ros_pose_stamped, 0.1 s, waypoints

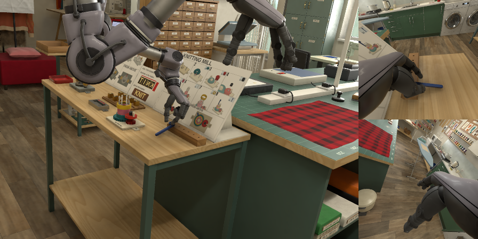R 429 -279 389, 1 0 -100, 100 -1 1, 96, tips 15 -12 123, 26 105 124, 5 106 125, -16 106 122, -40 102 103. L 344 265 52, -32 -28 -90, -76 64 7, 8, tips 15 -29 124, 22 -61 125, 5 -43 75, -11 -40 66, -27 -37 60. Base. Camera 168 -951 496, 16 93 -33, 99 -13 9
right_pose: {position: {x: 0.4291, y: -0.2793, z: 0.3886}, orientation: {x: 0.709, y: 0.705, z: 0.004, w: 0.004}}
right_gripper: {position: 0.0960}
right_thumb: {thumb_x: 0.0150, thumb_y: -0.0121, thumb_z: 0.1231}
right_index: {index_x: 0.0259, index_y: 0.1055, index_z: 0.1244}
right_middle: {middle_x: 0.0050, middle_y: 0.1064, middle_z: 0.1253}
right_ring: {ring_x: -0.0161, ring_y: 0.1062, ring_z: 0.1217}
right_little: {little_x: -0.0397, little_y: 0.1020, little_z: 0.1032}
left_pose: {position: {x: 0.3435, y: 0.2653, z: 0.0517}, orientation: {x: 0.420, y: -0.880, z: 0.059, w: 0.213}}
left_gripper: {position: 0.0080}
left_thumb: {thumb_x: 0.0151, thumb_y: -0.0291, thumb_z: 0.1244}
left_index: {index_x: 0.0217, index_y: -0.0607, index_z: 0.1251}
left_middle: {middle_x: 0.0050, middle_y: -0.0434, middle_z: 0.0745}
left_ring: {ring_x: -0.0113, ring_y: -0.0403, ring_z: 0.0663}
left_little: {little_x: -0.0270, little_y: -0.0373, little_z: 0.0598}
base: {forward: 0.0000, left: 0.0000, turn_left: 0.000}

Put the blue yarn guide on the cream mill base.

right_pose: {position: {x: 0.4288, y: -0.2789, z: 0.3884}, orientation: {x: 0.707, y: 0.707, z: 0.000, w: 0.000}}
right_thumb: {thumb_x: 0.0150, thumb_y: -0.0120, thumb_z: 0.1231}
right_index: {index_x: 0.0259, index_y: 0.1054, index_z: 0.1244}
right_ring: {ring_x: -0.0161, ring_y: 0.1062, ring_z: 0.1218}
left_pose: {position: {x: 0.3437, y: 0.2653, z: 0.0514}, orientation: {x: 0.420, y: -0.880, z: 0.059, w: 0.213}}
left_gripper: {position: 0.0077}
left_thumb: {thumb_x: 0.0151, thumb_y: -0.0302, thumb_z: 0.1243}
left_index: {index_x: 0.0218, index_y: -0.0629, index_z: 0.1257}
left_middle: {middle_x: 0.0050, middle_y: -0.0438, middle_z: 0.0732}
left_ring: {ring_x: -0.0113, ring_y: -0.0403, ring_z: 0.0665}
left_little: {little_x: -0.0270, little_y: -0.0373, little_z: 0.0601}
base: {forward: -0.0003, left: -0.0002, turn_left: 0.000}
